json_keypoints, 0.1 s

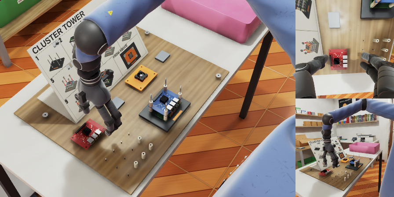R 597 186 89, -6 1 -100, -97 -25 5, 95, tips 0 -60 177, 15 58 178, -15 58 178. Camera -79 463 1088, 51 -35 -78, -57 -82 0
{"arm": {"points": [603.8, 184.4, 209.0, 652.9, 200.1, 86.3, 541.3, 171.5, 92.2], "thumb": [0.0, -59.5, 176.6], "index": [15.2, 58.4, 178.1], "middle": [-15.2, 58.3, 178.0]}}

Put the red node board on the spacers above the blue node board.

{"arm": {"points": [606.8, 214.8, 191.9, 659.2, 233.9, 70.9, 549.2, 197.4, 73.1], "thumb": [0.0, -59.8, 176.6], "index": [15.2, 58.9, 178.2]}}
